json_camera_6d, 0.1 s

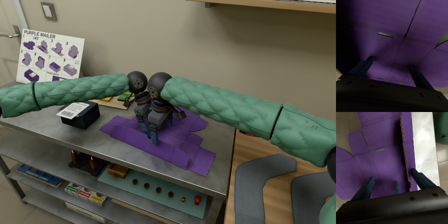R -21 77 764, 0 76 65, -47 57 -67, 100. L -53 65 855, 34 87 36, 48 -49 73, 100. Base. Camera 563, 5 -82 -57
{"right": {"position": [-0.021, 0.077, 0.764], "rotation": [0.882, 0.305, -0.359, -0.471, 0.572, -0.671], "gripper": 0.100}, "left": {"position": [-0.053, 0.065, 0.855], "rotation": [-0.812, 0.075, 0.579, 0.476, -0.487, 0.732], "gripper": 0.100}, "base": [0.000, 0.000, 0.000]}

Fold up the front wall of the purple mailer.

{"right": {"position": [-0.014, 0.078, 0.780], "rotation": [0.882, 0.303, -0.360, -0.471, 0.572, -0.672], "gripper": 0.099}, "left": {"position": [-0.055, 0.081, 0.861], "rotation": [-0.815, 0.067, 0.576, 0.478, -0.484, 0.733], "gripper": 0.101}, "base": [0.000, 0.000, 0.000]}
